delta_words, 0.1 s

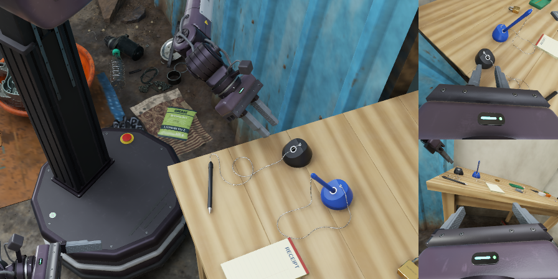R -295 1184 600, 99 7 12, 14 -34 -93, 110. L 75 1146 918, 67 61 -43, -54 1 -84, 30. Camera 1223, -4 79 61, 100 5 0

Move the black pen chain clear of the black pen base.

R right 1 tipaway 0 L right 1 down 8 near 20 tipaway 6 ccw 13 tipleft 2
